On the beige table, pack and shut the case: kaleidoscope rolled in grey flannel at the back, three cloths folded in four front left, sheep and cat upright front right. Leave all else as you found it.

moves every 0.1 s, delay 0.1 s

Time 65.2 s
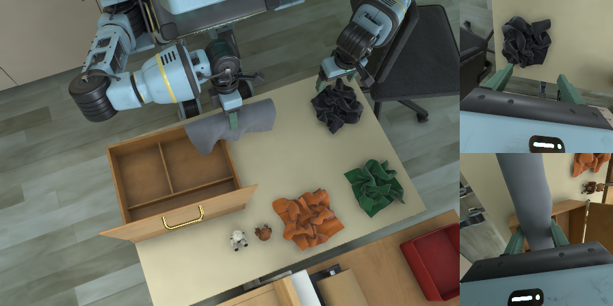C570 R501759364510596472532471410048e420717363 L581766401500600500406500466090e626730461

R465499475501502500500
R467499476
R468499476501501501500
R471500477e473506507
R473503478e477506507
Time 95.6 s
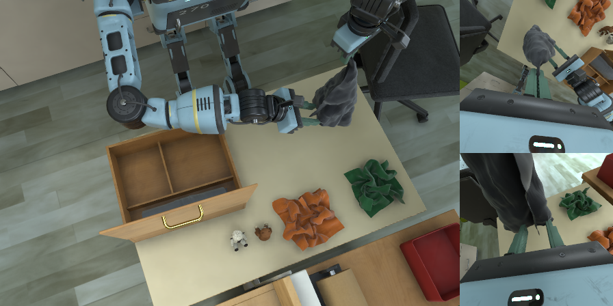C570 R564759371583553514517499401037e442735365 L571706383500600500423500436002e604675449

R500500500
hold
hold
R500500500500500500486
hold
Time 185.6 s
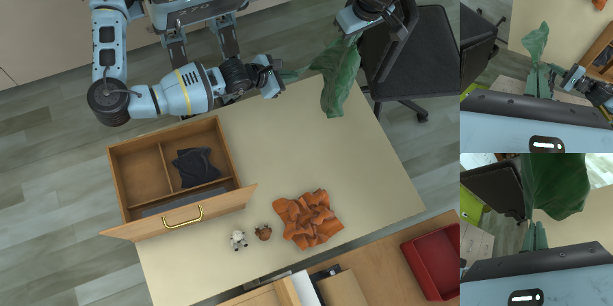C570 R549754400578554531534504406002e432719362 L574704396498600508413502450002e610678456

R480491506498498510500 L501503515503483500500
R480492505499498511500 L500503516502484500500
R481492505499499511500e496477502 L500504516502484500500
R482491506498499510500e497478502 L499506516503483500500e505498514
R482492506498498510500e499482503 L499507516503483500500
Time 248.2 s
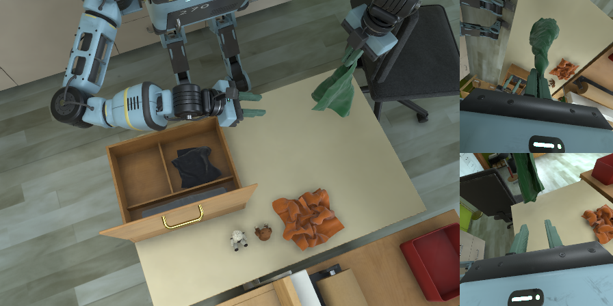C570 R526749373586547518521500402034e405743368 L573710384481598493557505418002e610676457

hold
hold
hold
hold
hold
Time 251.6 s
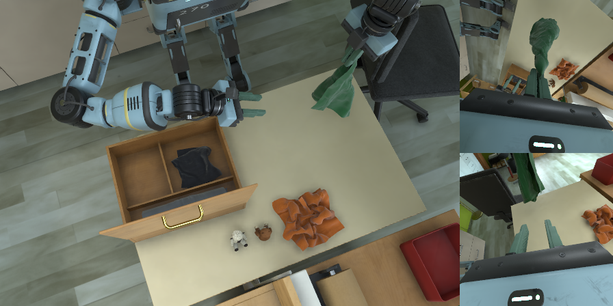C570 R526749373586547518521500402034e405743368 L573710384481598493557505418002e610676457

hold
hold
hold
hold
hold
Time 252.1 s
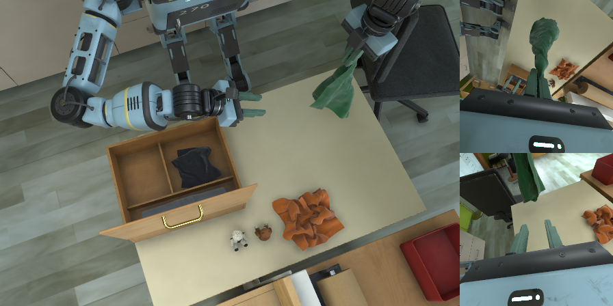C570 R526749373586547518521500402034e405743368 L573710384481598493557505418002e610676457

hold
hold
hold
hold
hold
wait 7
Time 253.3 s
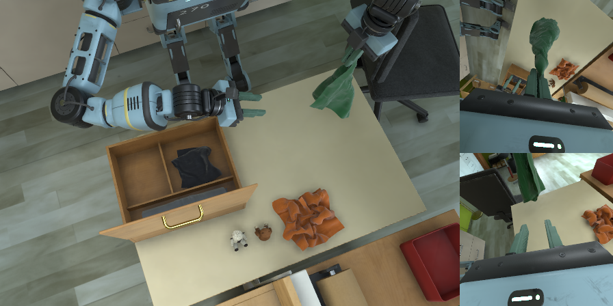C570 R526749373586547518521500402034e405743368 L573710384481598493557505418002e610676457

hold
hold
hold
hold
hold
hold
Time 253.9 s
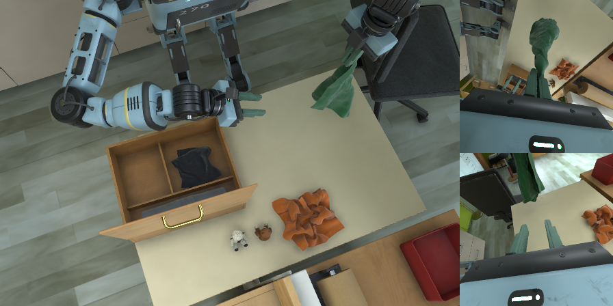C570 R526749373586547518521500402034e405743368 L573710384481598493557505418002e610676457

hold
hold
hold
hold
hold
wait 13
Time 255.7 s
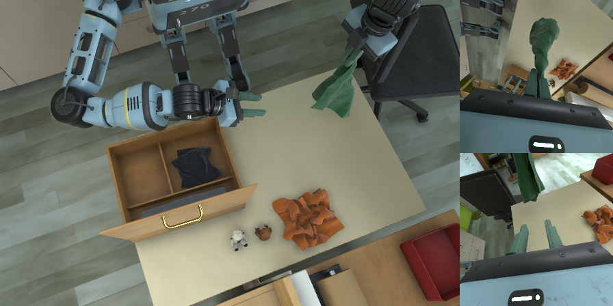C570 R526749373586547518521500402034e405743368 L573710384481598493557505418002e610676457

hold
hold
hold
hold
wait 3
R507499502500501499500
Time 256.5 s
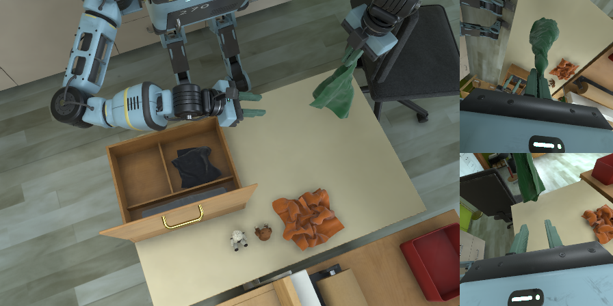C570 R526749373586547518521500402034e405743368 L573710384481598493557505418002e610676457

R515498504500503498500
R524498505500505497500 L500500500500499500500
R529498506501507497497
R531497505501508496500
R531498504500508496500
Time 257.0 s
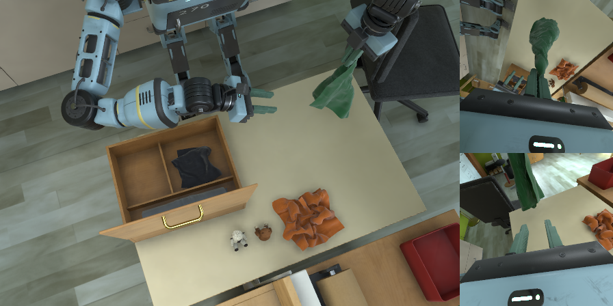C570 R537748376590543511512500401031e416745367 L573710384481598493557505418002e609676457

R530501503500507497500
R529503502500505497500
R529507500500504498500
R529511498500503499500
R529513498500502499500
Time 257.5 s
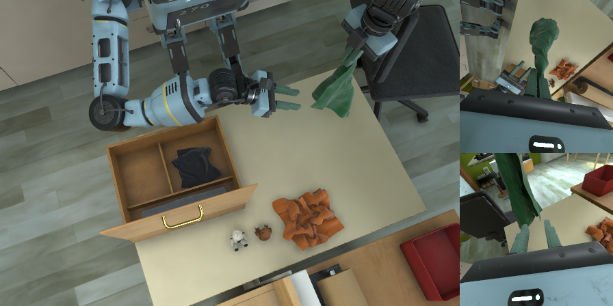C570 R554750377592538502502500400031e432751368 L573710384481598493557505418002e609676457

R528513499500502499500e525506504
R523510500
R516506500
R508503500
hold
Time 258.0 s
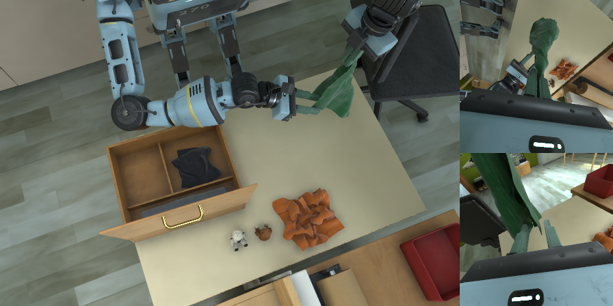C570 R566755377593537500500500400031e442753370 L573709384481598493557505418002e609677457

hold
R500500500500500500469
hold
hold
hold
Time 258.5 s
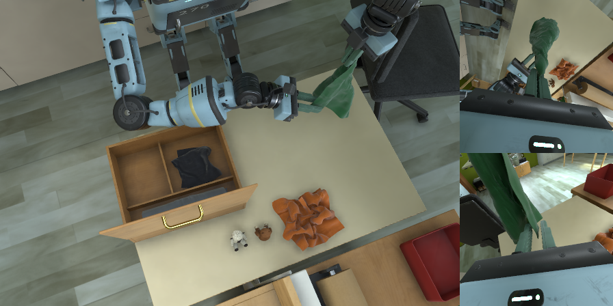C570 R566756377593537500500500400004e442753370 L573710384481598493557505418002e609677457

hold
hold
hold
hold
hold
hold
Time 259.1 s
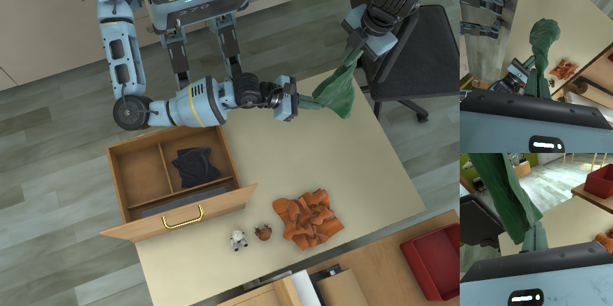C570 R566755377593537500500500400002e442753370 L573710384481598493557505418002e609677457

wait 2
R497498501500499501500 L500499503499504500500
R494497503500499502500 L499498505499508500500
R492496505500498504500 L498497508499512500500
R490495506500498505500 L498497510498516500500
R488494506500498506500 L498497510498517500500
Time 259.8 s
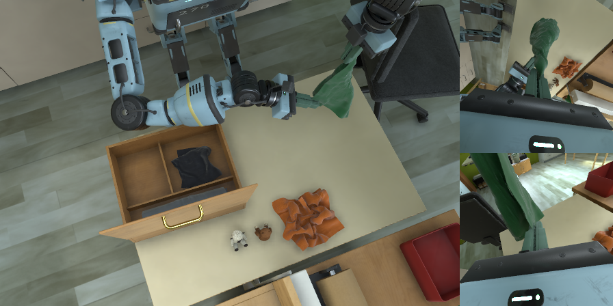C570 R564754378591541502502500400002e440750368 L572709387480598494545504411002e611678459

R488495506500498506500 L498498510498517500500
R488494506500497506500 L498498511498518500500
R489495507500497506500 L498498511498517500500e503500506
R489494507500498506500 L498498510498517500500
R488495506500498506500 L498498510497517500500
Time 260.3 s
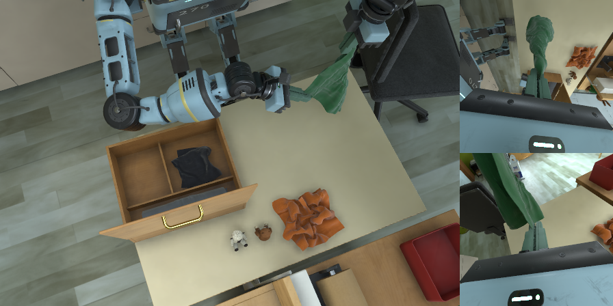C570 R557751381586551505506500400002e437743366 L571707392479598496513499401002e613679461

R488495506500498505500 L498499510497517500500
R488495507501497505500 L498500511498518500500
R489495507501497506500 L498500511498518500500
R489495506500498506500 L499500510498517500500
R489496506500498506500 L499501510498517500500
